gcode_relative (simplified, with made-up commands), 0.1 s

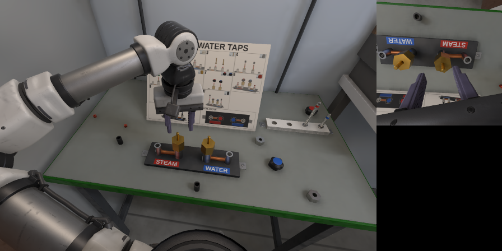R 591 86 151, 0 0 -100, -29 96 0, 47. Base. Head 8 46. Camera 249 12 516, 69 10 -72, 15 -99 0

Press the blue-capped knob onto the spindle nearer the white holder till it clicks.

G91 G1 X0.9 Y-21.6 Z2.4 A0.0 B-0.1 C4.2 S54.3
